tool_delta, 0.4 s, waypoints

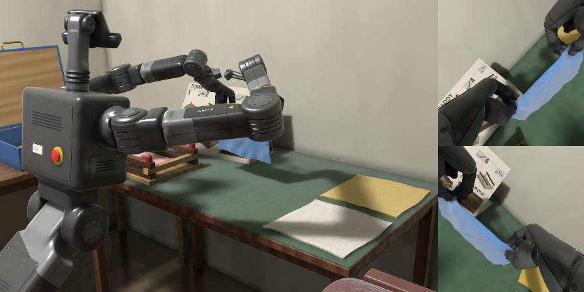R 142 377 1481, -1 100 -1, 58 1 82, 1, tips 18 44 122, 23 62 126, 7 60 125, -10 43 56, -22 42 51. L 10 376 1614, -1 100 1, -82 0 -57, 0, tips 16 -44 121, 24 -60 125, 5 -57 125, -10 -43 56, -22 -42 51. Base. Camera 1349, -1 29 96, 100 3 0

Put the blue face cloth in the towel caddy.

R607434486500500498499t501520490i498484494m499486493r500500500l501499501 L424602486500501497500t502480490i497516494m500512495r500500500l500500500 B500500500
